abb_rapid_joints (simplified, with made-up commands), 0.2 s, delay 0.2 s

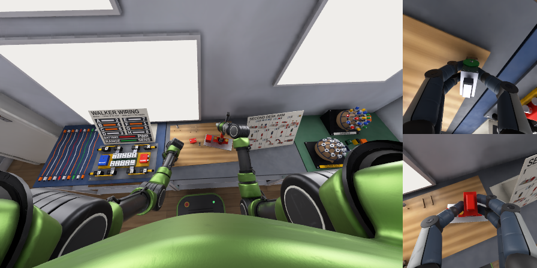R joints -1 -7 114 29 -63 89, 567 -199 1016, 60 -23 -77, -29 -96 6, 15, tips 0 -15 144, 12 18 146, -12 16 147. L joints -14 7 62 -33 -93 -53, 442 191 762, 0 0 -100, -30 95 0, 8, tips 0 14 144, 12 -11 146, -12 -12 146. Torso joints 765. Base. Camera 100 -6 1753, 49 -4 -87, -8 -100 0
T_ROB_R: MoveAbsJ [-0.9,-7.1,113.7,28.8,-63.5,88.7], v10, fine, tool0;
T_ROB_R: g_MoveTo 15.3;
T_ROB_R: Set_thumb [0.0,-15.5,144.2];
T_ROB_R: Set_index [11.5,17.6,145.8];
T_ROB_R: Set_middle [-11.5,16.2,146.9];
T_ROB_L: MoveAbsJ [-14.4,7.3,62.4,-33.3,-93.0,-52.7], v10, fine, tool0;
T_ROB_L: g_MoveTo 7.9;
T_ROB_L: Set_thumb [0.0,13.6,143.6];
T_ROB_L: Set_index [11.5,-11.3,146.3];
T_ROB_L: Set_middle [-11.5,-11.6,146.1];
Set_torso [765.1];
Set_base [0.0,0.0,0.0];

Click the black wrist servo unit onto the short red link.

T_ROB_R: MoveAbsJ [-0.6,-6.7,113.6,29.2,-64.5,88.4], v10, fine, tool0;
T_ROB_R: g_MoveTo 16.4;
T_ROB_R: Set_thumb [0.0,-16.5,144.2];
T_ROB_R: Set_index [11.5,18.7,145.9];
T_ROB_R: Set_middle [-11.5,17.3,146.9];
T_ROB_L: MoveAbsJ [-11.8,6.4,68.7,-28.6,-97.1,-54.1], v150, fine, tool0;
T_ROB_L: g_MoveTo 0.0;
T_ROB_L: Set_thumb [0.0,-15.5,127.5];
T_ROB_L: Set_index [11.5,13.5,132.8];
T_ROB_L: Set_middle [-11.5,13.0,132.7];
Set_base [-0.1,0.0,0.0];
